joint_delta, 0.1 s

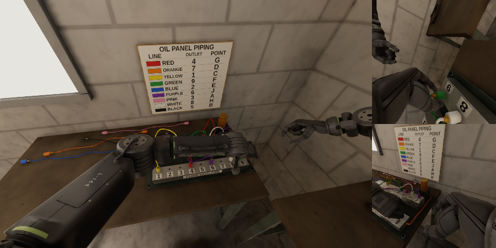R joints 61 82 -64 84 130 -61 -16, 491 -401 176, -17 56 -81, 96 28 0, 17, tips 12 19 104, 13 60 105, 6 37 62, -8 34 55, -18 33 50. L joints 72 -9 -91 75 46 -50 -1, 482 -248 70, 44 3 -90, -6 100 0, 10, tips 13 -23 105, 13 -55 106, 6 -37 62, -8 -33 55, -18 -33 49. Torso joints 743. Base. Head 0 42. Camera 137 -3 570, 74 0 -67, 0 -100 0

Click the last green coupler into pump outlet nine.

R500500500500500500500501t500500500i500500500m500500500r500500500l500500499 L500499500495502503496491t500494500i500507500m500500500r500500499l500500500 B500500500
